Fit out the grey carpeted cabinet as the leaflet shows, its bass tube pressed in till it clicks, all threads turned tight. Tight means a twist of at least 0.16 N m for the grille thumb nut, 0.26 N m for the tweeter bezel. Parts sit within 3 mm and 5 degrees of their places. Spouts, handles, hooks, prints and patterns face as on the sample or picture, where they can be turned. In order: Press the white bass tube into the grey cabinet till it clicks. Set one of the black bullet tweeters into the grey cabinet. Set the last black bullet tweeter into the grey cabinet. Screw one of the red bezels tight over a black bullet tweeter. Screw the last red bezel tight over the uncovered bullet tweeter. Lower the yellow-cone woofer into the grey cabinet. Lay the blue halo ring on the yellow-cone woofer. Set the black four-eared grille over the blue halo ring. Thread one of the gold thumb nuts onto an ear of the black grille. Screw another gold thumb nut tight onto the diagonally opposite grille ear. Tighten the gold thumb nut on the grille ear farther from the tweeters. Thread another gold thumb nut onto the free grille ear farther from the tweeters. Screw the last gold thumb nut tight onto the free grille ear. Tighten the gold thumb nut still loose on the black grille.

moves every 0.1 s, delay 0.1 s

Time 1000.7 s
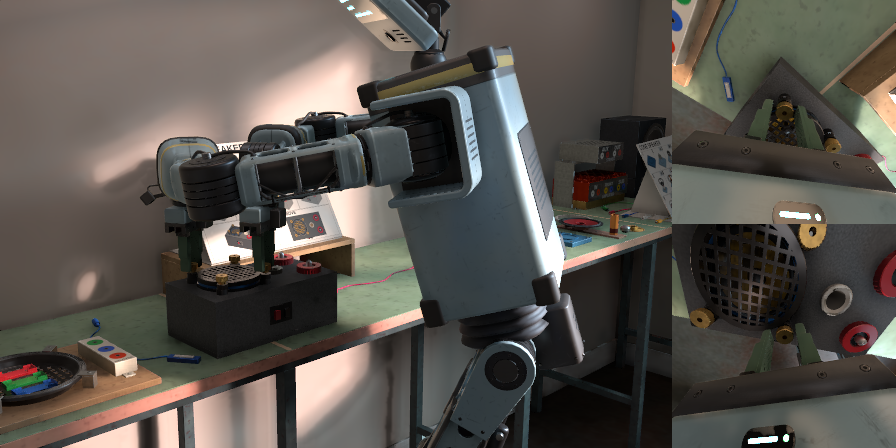C513 R464613635500600500517500599032e489553708 L427612636500600500515500599032e451559563

R500500500499448500500 L501500500500449500500
R500500500499448501500 L500500501500448500500
R500500499499448501500 L500501500500448500500
R500500500500448501500 L500500500500448500500
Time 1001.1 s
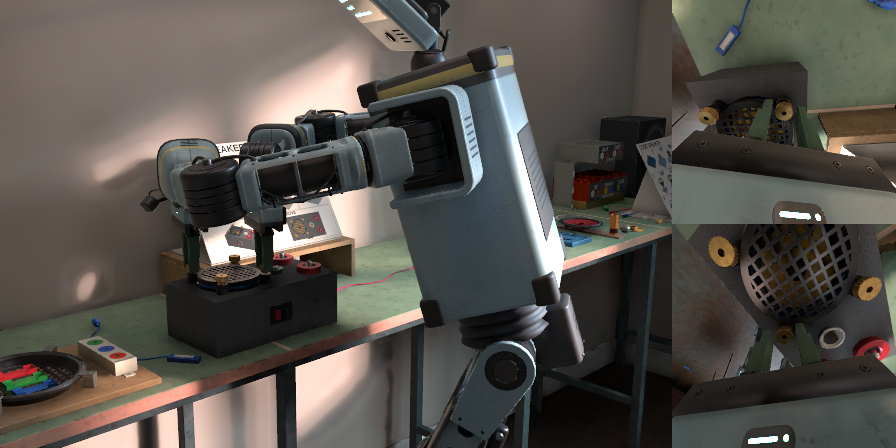C513 R464613635500600499443501582032e489552708 L427612636500600500442500582032e451561563

R500500500500452501500 L500500500500452500500e500501499
R500501500500469500500 L500500500500469500500
hold
R500500500
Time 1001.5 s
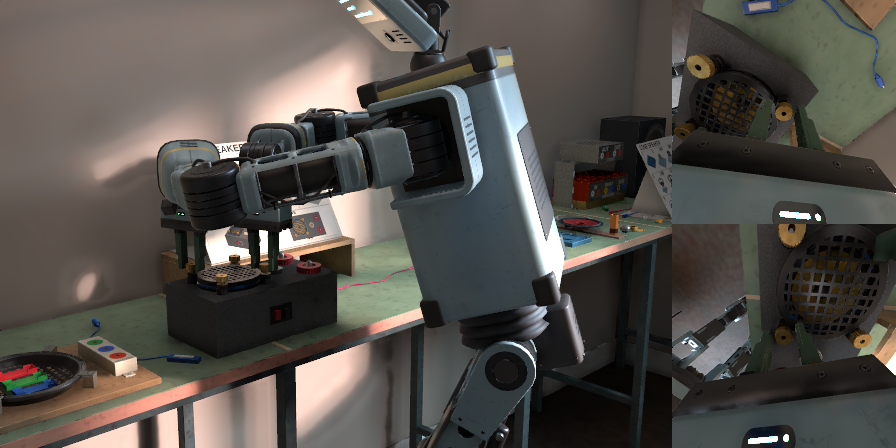C513 R464613635500600500412500548032e489552708 L427612636500600500412500547032e451561563

hold
R500500500500501500468 L500501500500501500468
R500500500500508500500 L500500500500508500500
R500500500500518500500 L500500500500518500500
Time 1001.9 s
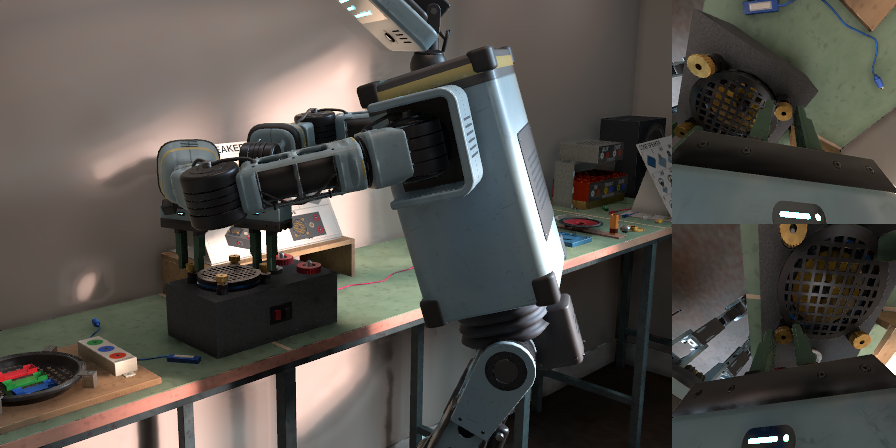C513 R464613635501600500415500552022e489552708 L427612636500600500414500551022e451561563

R500500500500533500500 L500500500500533500500
R500500500501545500500 L500500500500545500500
R500500500501550499500 L500500500500550500500
R500500500500552499500 L501500500500552500500
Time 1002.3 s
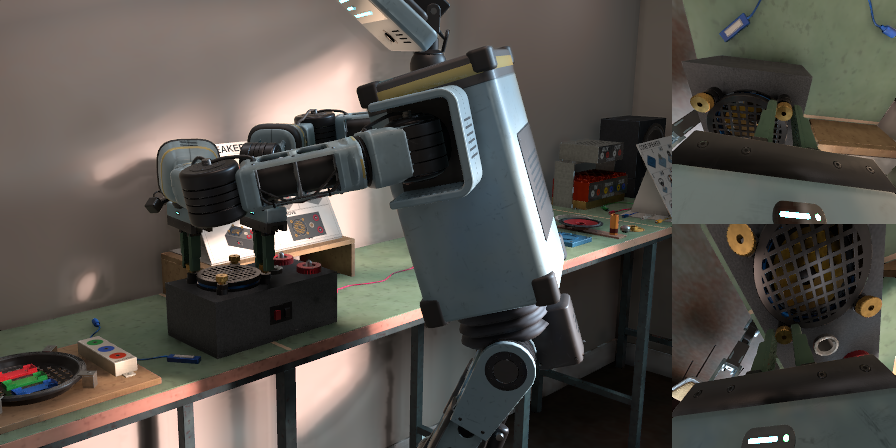C513 R464613635500600500459500591022e489552708 L427612636500600500457500590022e451560563

R500500500500552499500 L501500500500552500500
R500500500501552499500 L501500500500552500500
R500500500501552500500 L501500499500553500500
R500500499501552500500 L501500499500553500500
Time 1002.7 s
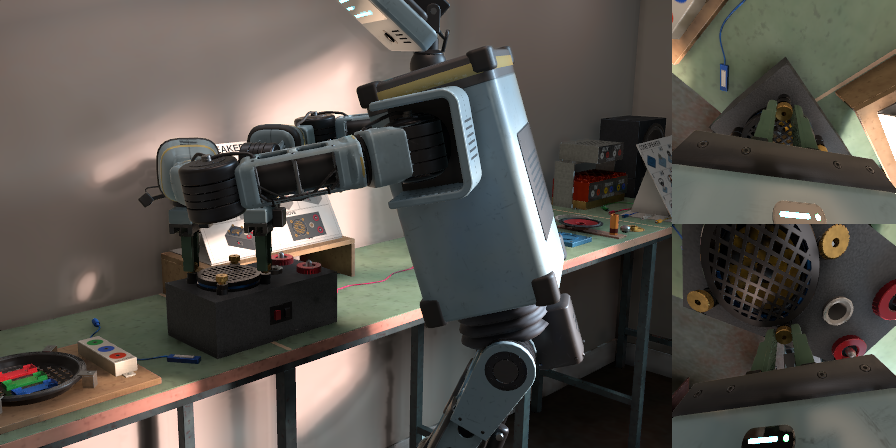C513 R464613635501600500534500594022e489554708 L427612636500600500533500594022e451559563

R500500499500552500500 L501500499500552500500
R500500499500553500500 L501500499500552500500
R500500499500553499500 L500500499499552500500
R500500499500550499500 L500500499499550500500
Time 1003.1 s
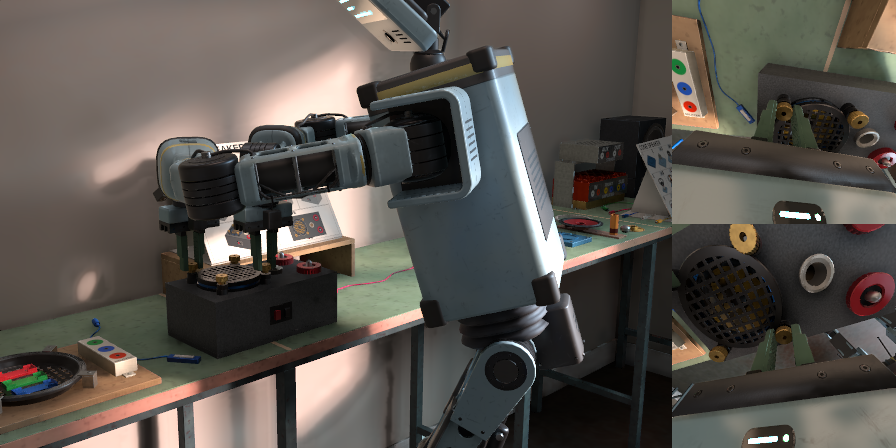C513 R464613635500600500590500544022e489555708 L427613636500600500589500545022e451558563

R499500499501538499500 L500500499500538500500
R499500499500525499500 L500500498500525500500
R499500498500518500500 L500500498500518500500e500495499
R499500498500517500500 L500500498500517500500
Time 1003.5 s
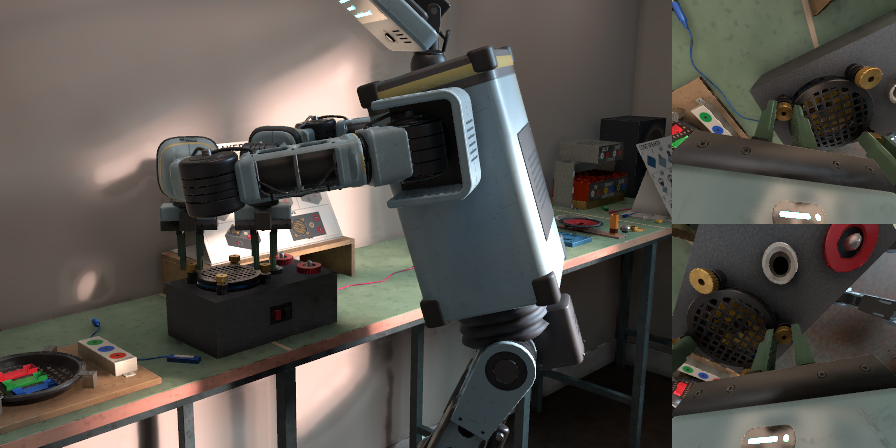C513 R464613635500600500600500501022e489556708 L427613636500600501600500503022e451556563

R499500499500517500500 L500500498500517500500
R499500499500519500500 L500500498500519500500
R499500499500531500500 L500500498499531500500
R499500499500541499500 L499500498499541500500
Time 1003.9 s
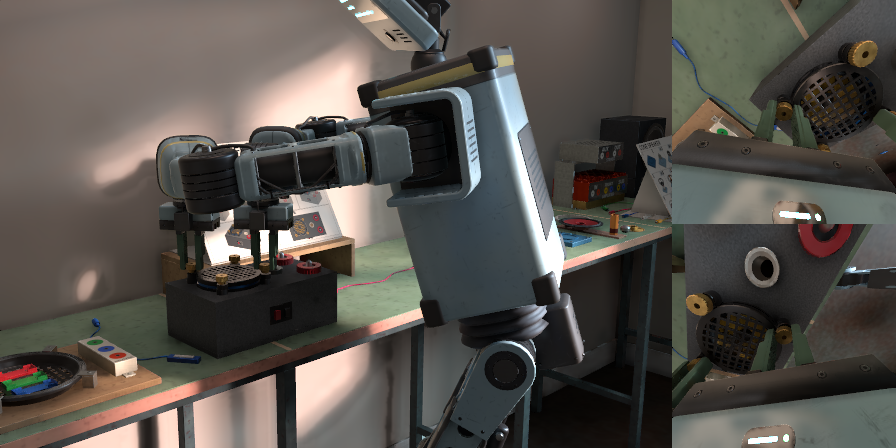C513 R464613635500600500595500468022e489557708 L427613636500600500595500469022e451556563

R498500499500530499500 L499500498500529500500
L499500498500511500500
R498500499500502500500
hold
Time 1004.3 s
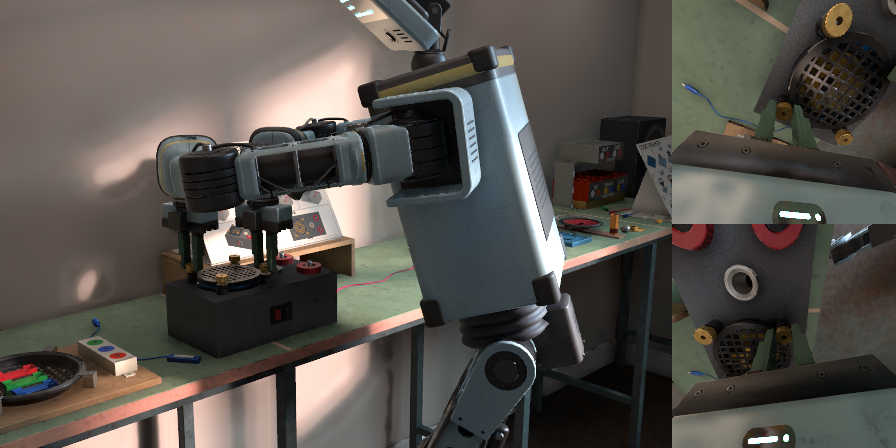C513 R464613635501600500583499444022e490558708 L427613636500600501584500445022e451555563

hold
R500500499500500500500 L500500499500500500500
hold
hold
hold
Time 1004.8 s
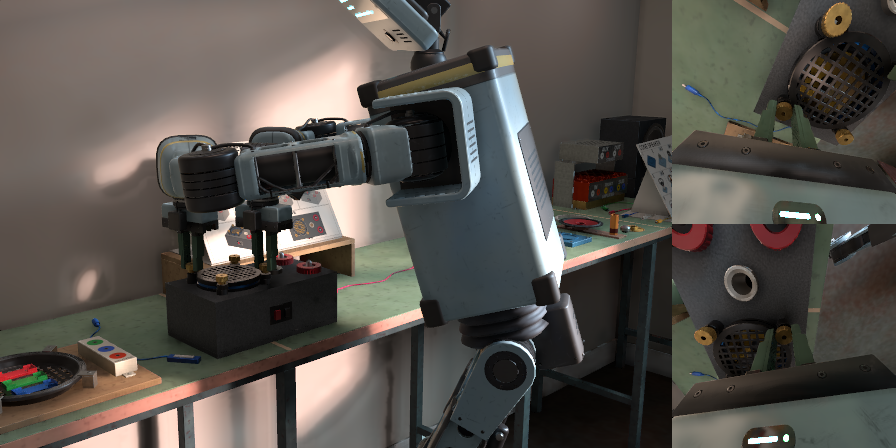C513 R464613635501600500582499443022e489558708 L427613636500600501583500445022e451555563

R500500500500500500500 L500500500500500500500
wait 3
R500500499500498500510 L500500499500498500510
R499500499500491500500 L500500499500490500500
R499500499499481501500 L499500499500481500500
R499500500499467501500 L499499500500467500500
